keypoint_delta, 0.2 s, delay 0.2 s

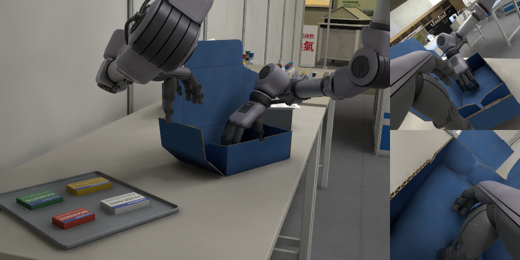R 153 405 1407, 0 100 0, -79 -1 -62, 70, tips 16 3 124, 24 88 125, 5 89 124, -15 89 122, -37 89 109. L -17 252 1246, 26 93 26, -66 36 -66, 84, tips 15 8 124, 25 -91 126, 5 -90 125, -15 -90 122, -36 -86 110. Base. Camera 1242, 1 24 97, 100 -3 0

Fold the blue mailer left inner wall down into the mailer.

R504514498497500498503500504t500503501i500500501m500500501r500500500l500500500 L452545459506498506497500499t500498501i500506500m500504500r500506500l501503500 B500500500
